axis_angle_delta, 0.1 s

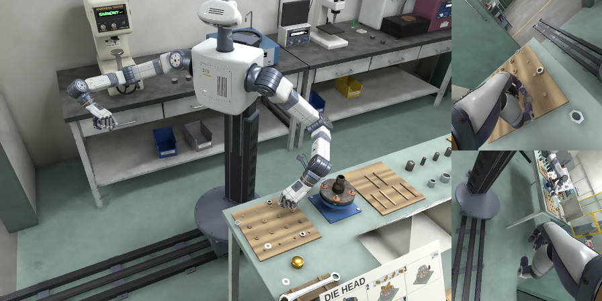R 440 -421 968, 24 9 -97, -36 93 0, 22, tips 16 21 107, 17 72 108, 7 44 74, -10 40 66, -22 39 60. L 307 464 824, 0 0 -100, -82 57 0, 10, tips 17 -29 107, 18 -63 108, 6 -44 64, -10 -41 57, -21 -41 52. Base. Camera 1307 775 1906, -67 -41 -61, -52 85 -1

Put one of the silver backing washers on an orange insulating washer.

right position: 0.0 0.0 0.0; gripper: 2.2; thumb: 0.0 0.0 0.1; index: 0.0 0.1 0.0; middle: 0.0 0.0 0.0; ring: 0.0 0.0 0.0; little: 0.0 0.0 0.0
left position: 0.2 2.8 4.0; rotation: 0.00 0.00 -1.00 0.5; gripper: 0.6; thumb: 0.0 -0.2 -0.2; index: 0.1 0.4 -0.2; middle: 0.0 -0.1 0.0; ring: -0.1 -0.1 0.0; little: 0.0 -0.1 -0.1
base: 0.0 0.0 0.0
